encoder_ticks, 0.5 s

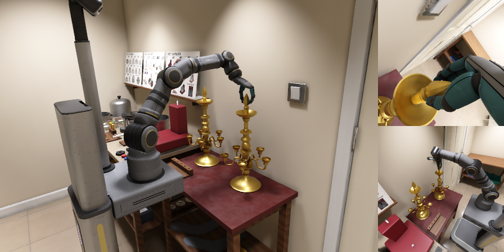R joints -22 36 -28 53 -20 85 78, 575 -36 440, 0 0 -100, 22 -98 0, 22, tips 12 22 105, 20 57 105, 5 56 106. Torso joints 582. Base. Camera -271 -860 704, 51 80 -31, 83 -55 -6
1795,2459,1732,2656,1821,3019,2938,22,12,22,105,20,57,105,5,56,106,582,0,0,2048

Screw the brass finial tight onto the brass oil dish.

1806,2496,1727,2599,1830,3070,2963,7,14,38,100,19,49,103,5,49,103,582,0,0,2048
